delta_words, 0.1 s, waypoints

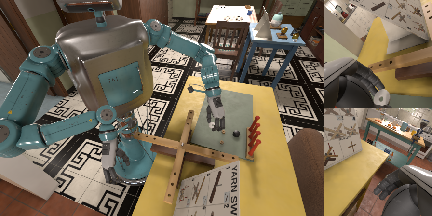R -167 566 257, 32 94 -11, -26 -3 -96, 51, tips 15 14 124, 21 79 126, 4 80 126. L 204 546 455, 0 100 0, -33 0 94, 30, tips 15 -24 125, 21 -69 126, 4 -69 125. Base. Camera 678, -3 69 72, 100 4 0

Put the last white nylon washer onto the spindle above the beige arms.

R right 0 ccw 1 tipright 1 close 1t500499500i499499500m500500500 L left 46 up 2 near 25 ccw 1 close 2t500498500i499501500m500500499 B500500500
